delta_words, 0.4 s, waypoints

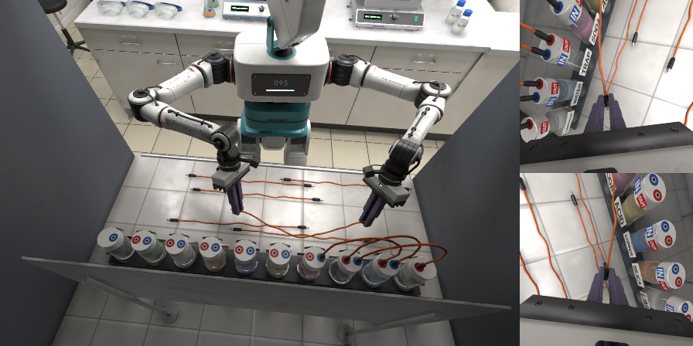R -66 804 390, 9 91 -39, -52 -29 -80, 11. L 349 804 350, -17 92 -36, -36 29 89, 11. Base. Camera 907, 1 83 55, 100 -1 0

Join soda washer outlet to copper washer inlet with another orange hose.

R left 12 up 41 near 34 tipnear 16 cw 15 tipright 14 close 11 L left 39 up 40 near 31 tipnear 14 ccw 15 tipleft 16 close 11 B500500500
